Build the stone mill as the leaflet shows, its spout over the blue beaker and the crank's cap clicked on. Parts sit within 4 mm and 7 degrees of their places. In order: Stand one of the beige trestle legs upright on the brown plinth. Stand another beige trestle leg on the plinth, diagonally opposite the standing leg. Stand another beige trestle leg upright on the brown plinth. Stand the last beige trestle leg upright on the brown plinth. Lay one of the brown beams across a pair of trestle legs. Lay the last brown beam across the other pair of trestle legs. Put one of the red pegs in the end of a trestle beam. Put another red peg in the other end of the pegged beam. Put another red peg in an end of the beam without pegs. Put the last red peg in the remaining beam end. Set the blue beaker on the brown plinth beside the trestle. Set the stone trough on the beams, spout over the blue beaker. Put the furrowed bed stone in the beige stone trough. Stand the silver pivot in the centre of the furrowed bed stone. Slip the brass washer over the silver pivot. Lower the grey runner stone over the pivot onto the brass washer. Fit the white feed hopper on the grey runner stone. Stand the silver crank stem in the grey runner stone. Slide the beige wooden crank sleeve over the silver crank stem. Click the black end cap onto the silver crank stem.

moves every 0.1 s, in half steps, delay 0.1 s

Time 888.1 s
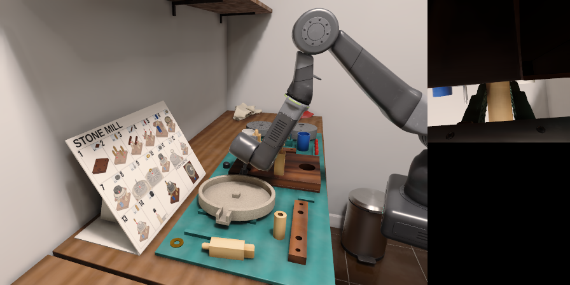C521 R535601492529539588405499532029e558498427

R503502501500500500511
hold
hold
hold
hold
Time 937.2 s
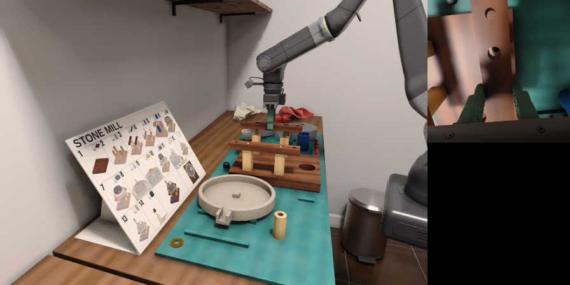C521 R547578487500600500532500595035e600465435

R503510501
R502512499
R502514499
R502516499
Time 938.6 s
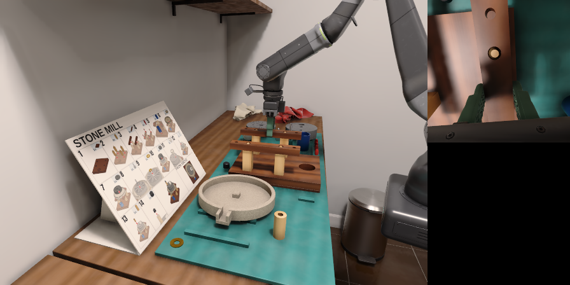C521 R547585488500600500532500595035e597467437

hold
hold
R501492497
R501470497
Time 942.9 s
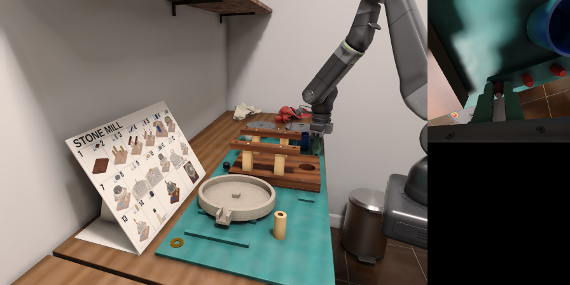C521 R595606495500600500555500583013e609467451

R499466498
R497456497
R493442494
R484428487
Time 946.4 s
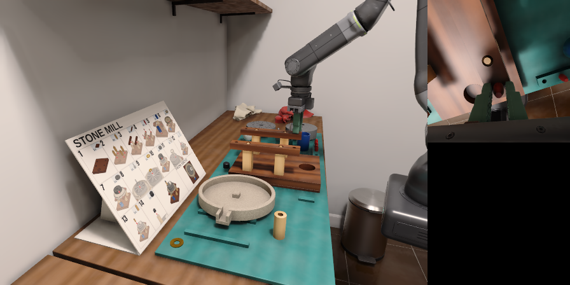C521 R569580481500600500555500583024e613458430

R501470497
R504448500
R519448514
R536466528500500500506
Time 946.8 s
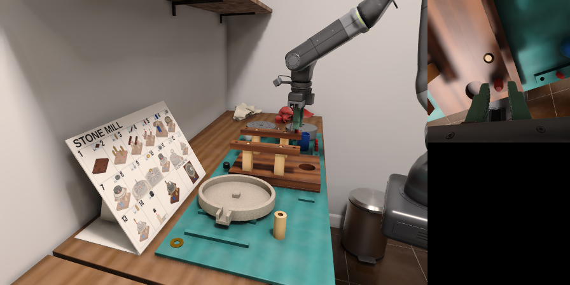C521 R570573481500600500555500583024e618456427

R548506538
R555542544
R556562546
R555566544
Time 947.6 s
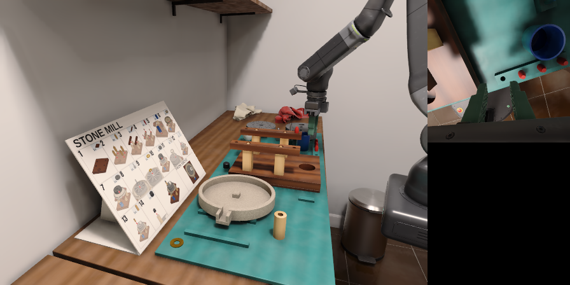C521 R590589498500600499555501583030e616461443

R532542524
R521528513
R511514506
hold
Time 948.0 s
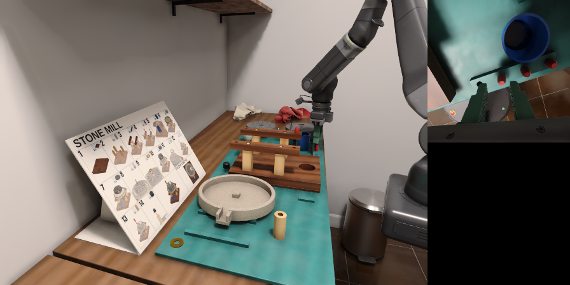C521 R598599504500600500555500583030e614466452

hold
hold
R499508498500498500500
R500518500
R500524500
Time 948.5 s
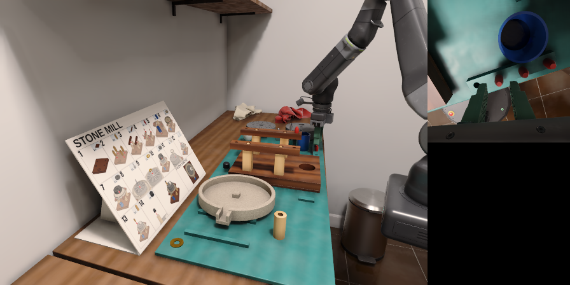C521 R598601505500600500555500584030e613467453

R501524497
R501524497
R499520498
R501512497
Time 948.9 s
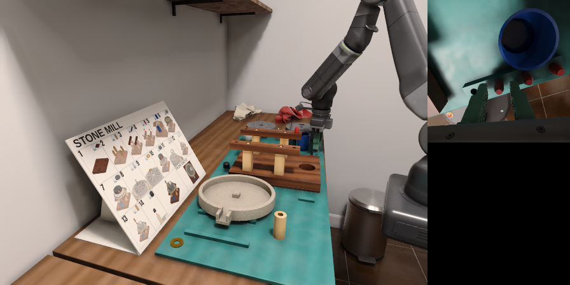C521 R598606505500600500555500584030e611469457

hold
R502498499
R500498500501500502470
hold
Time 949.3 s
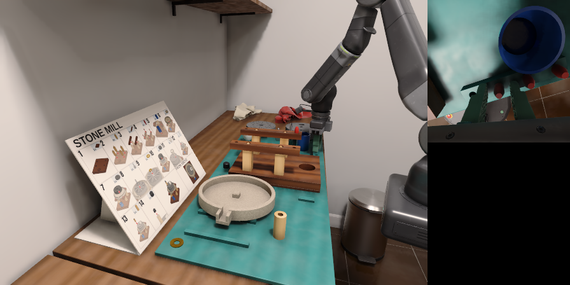C521 R598608505500600500555500584030e610470458

R501498497
hold
hold
hold
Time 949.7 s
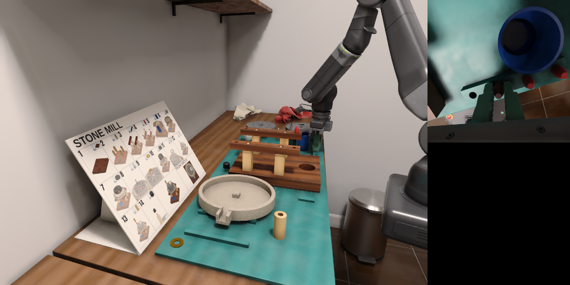C521 R598608505500600500555500584013e610470458

hold
R501488497
R501476497
R501470497
R497466499
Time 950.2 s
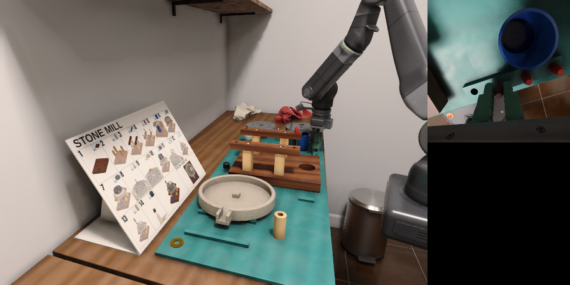C521 R598604505500600500555500584013e612468456

R479452496
R458440492
R433440489
R414448486
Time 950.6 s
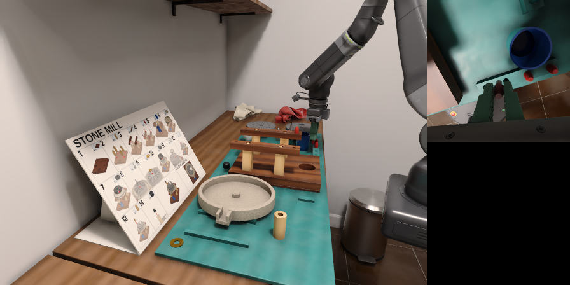C521 R592594504500600500555500584013e614465450

R401454485500500500500
R399458486
R401458485
R401458485
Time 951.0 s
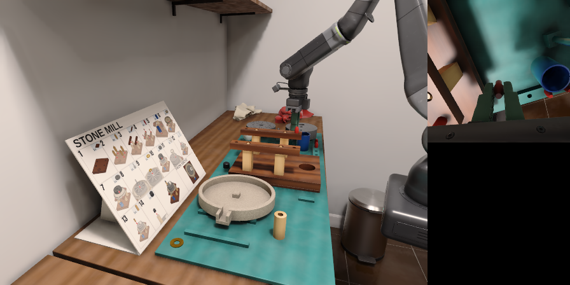C521 R570584501500600500555500584013e609464443

R400458483
R400460483
R401460485
R401462485
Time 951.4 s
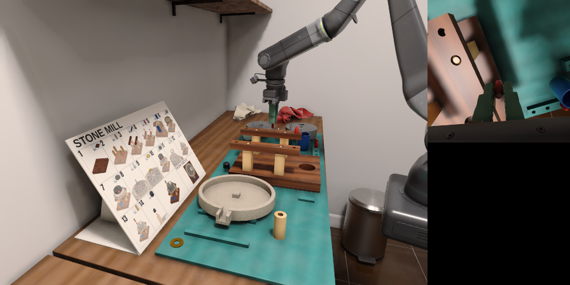C521 R548575498500600500555500584013e601466440

R402472484
R410484486
R438506491
R468522496
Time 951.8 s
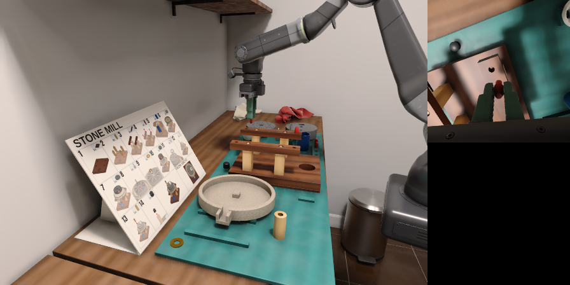C521 R528571495500600500555500584013e591471440

R488516498
hold
hold
R504500498
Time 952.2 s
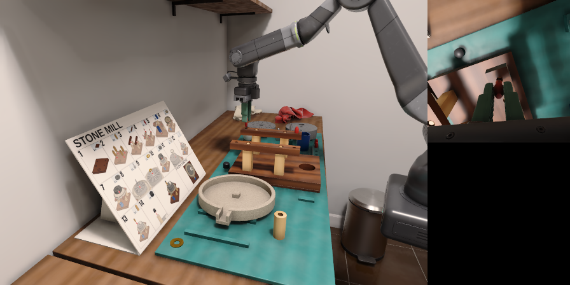C521 R525574495500600500555500584013e588473440

hold
R503504501
R503508501501500502500
R503512501
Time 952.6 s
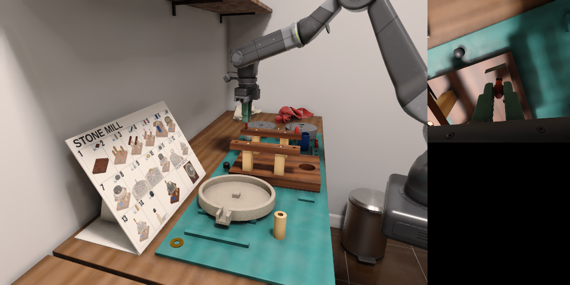C521 R525574495500600500555500584013e588473440

R504510498
R502512499
R501516497
R502520499
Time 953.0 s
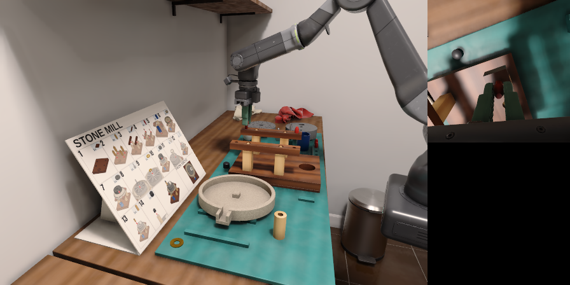C521 R525577495499600500555500584013e587474441

R502518499
hold
hold
hold
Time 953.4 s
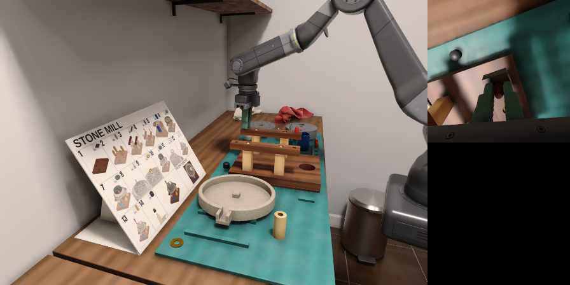C521 R525580495499600500555500584013e586475442

R502502499500500500511
hold
hold
hold
hold
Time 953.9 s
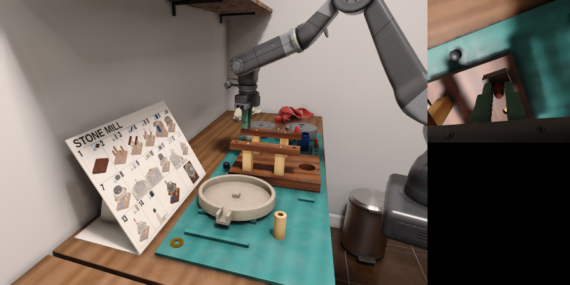C521 R525580495499600500555500584024e586475442

hold
R501492497
R501468497
R507444501
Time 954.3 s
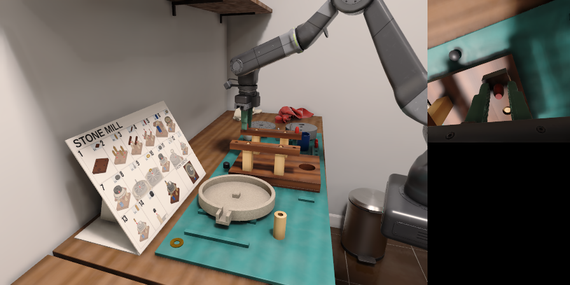C521 R525580495499600500555500584024e586475442

R535446507500498500500
R567466515500496500506
R586490520500494500500
R594510524500492500500
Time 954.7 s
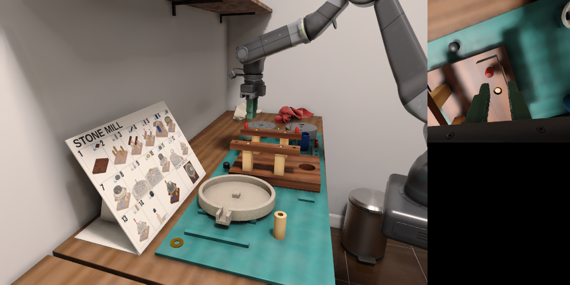C521 R535570497499600500553500585024e596468440

R597522525500492500500
R596524523499490498500
R596524523499490498500
R598526522502490499500
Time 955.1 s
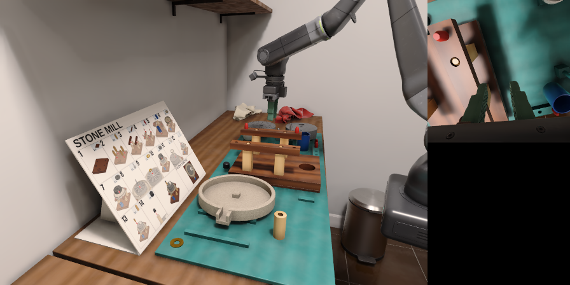C521 R553574502499600500548501588030e603466442

R598524522502490499500
R596524523499490498500
R594524524499490498500
R595526521502490499500
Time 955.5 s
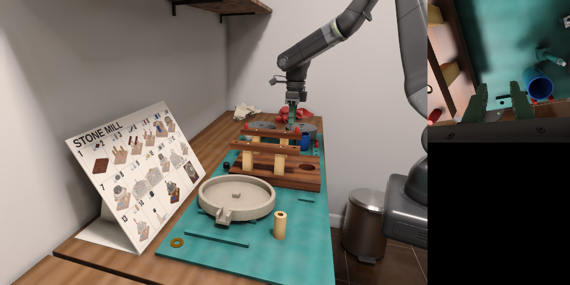C521 R574580507499600500541501591030e610464445

R595530519502492499500
R588540520501492497500
R570554518499492498500
R552562511500494500500
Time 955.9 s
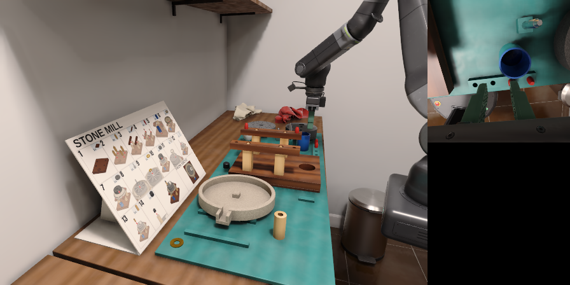C521 R596589513500600500534500594030e616465452

R530556505
R513540501502498499500
R504520498
hold
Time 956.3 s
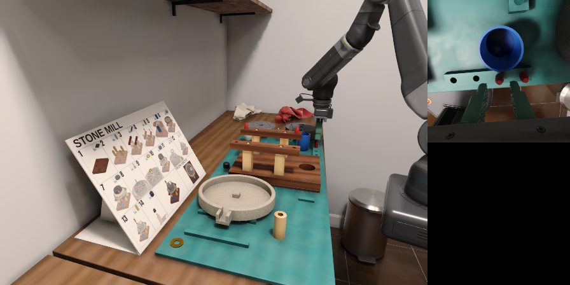C521 R601599514500600500531500595030e615468458

hold
hold
R499506498
R497516499
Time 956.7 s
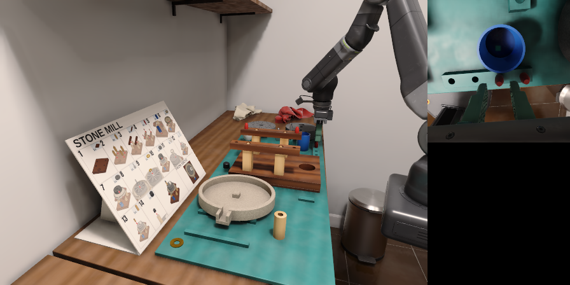C521 R601601514500600500531500595030e615469459

R500524500
R502526499
R501524497
R499518498
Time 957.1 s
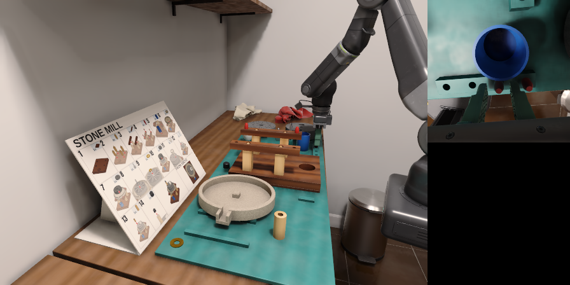C521 R601606514500600500531500595030e613471462

R499510498
hold
hold
R501498497500502500470
hold
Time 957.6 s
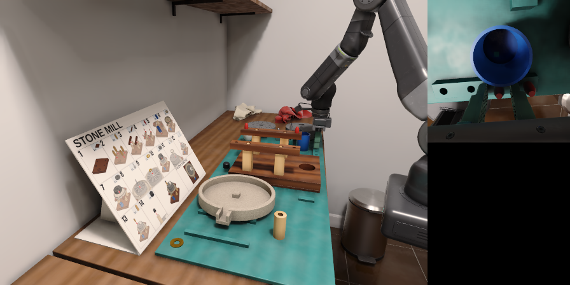C521 R601608514500600500531500595030e612472463

hold
hold
hold
hold
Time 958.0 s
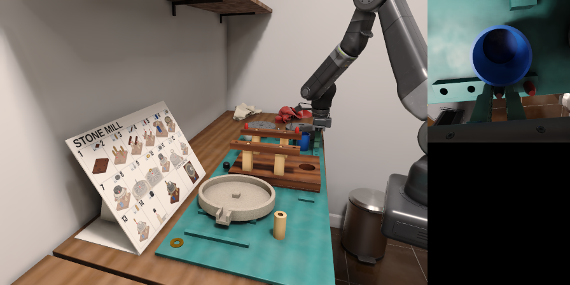C521 R601608514500600500532500595013e612472463

hold
R501488497
R501476497
R501468497
R498464496
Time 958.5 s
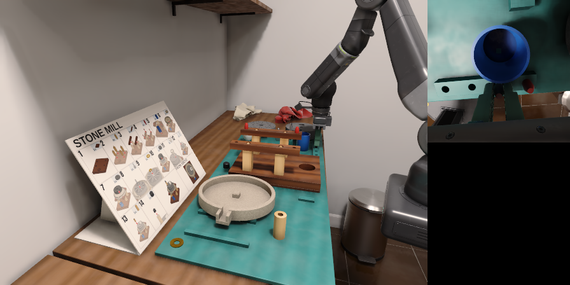C521 R601605514500600500532500595013e613471462

R496444491
R490426482
R477420460
R463428437
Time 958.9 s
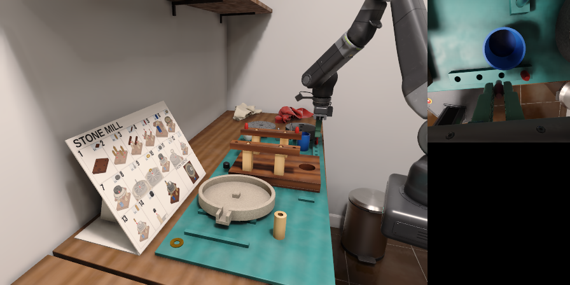C521 R600594513500600500532500595013e617466454

R452444420
R446460412
R442470407
R442474407
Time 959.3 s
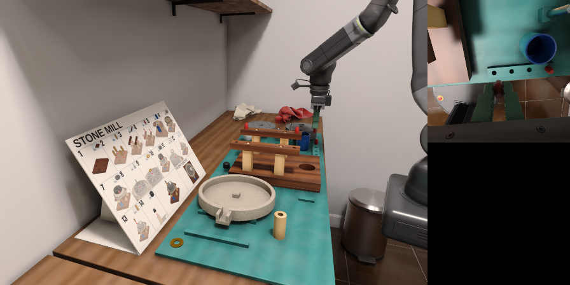C521 R590581497500600500532499595013e620458437

R442474407
R444474406
R444474408
R443474409498498501500
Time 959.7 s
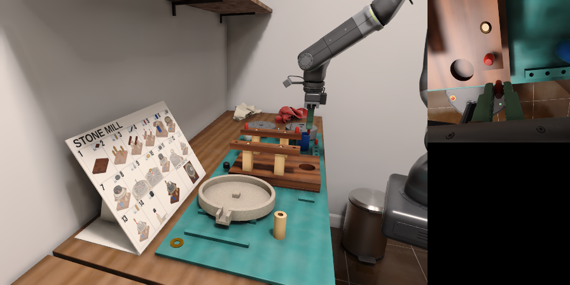C521 R576575475500600501532499595013e623455422

R442474407
R440476408
R443486411
R449500419
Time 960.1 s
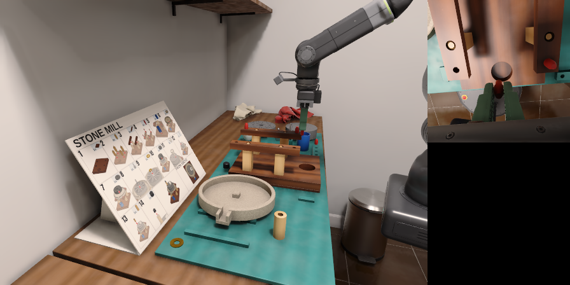C521 R564570455500600501531499595013e624454415

R464518444
R480528472
R494520490
R498506496
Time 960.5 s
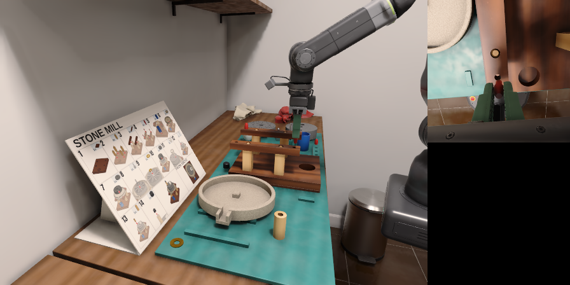C521 R557573445500600500531500595013e620454414

hold
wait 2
R503500501
R503502501
R502506504501500502500
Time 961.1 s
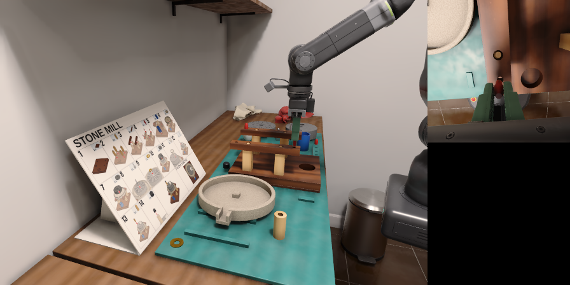C521 R557574444500600500531500595013e620454414

R502510504
R502512504
R501512502
R502514499
